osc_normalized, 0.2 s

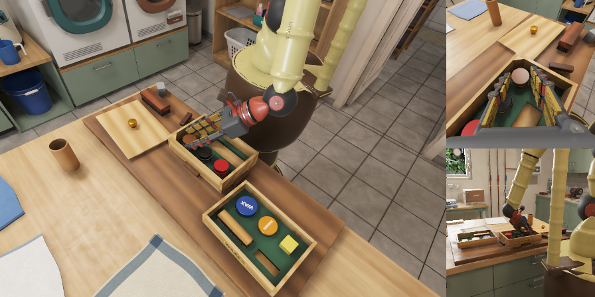R 457 160 954, 60 -48 -64, -63 -78 0, 46. Camera 693 616 1505, -40 -52 -76, -84 53 8

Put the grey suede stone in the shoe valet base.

[-0.001, -0.003, 0.146, 0.013, 0.008, 0.000, 0.41]
